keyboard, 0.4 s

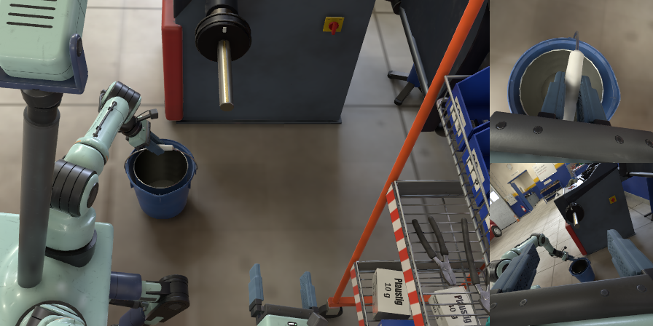R 147 1082 516, -5 7 100, 95 31 3, 94. L -164 1690 1261, 60 80 3, 5 0 -100, 20. Camera 2014, 6 81 58, 100 -7 0

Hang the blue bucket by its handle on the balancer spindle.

L> d12 r48 s9 e2 x20
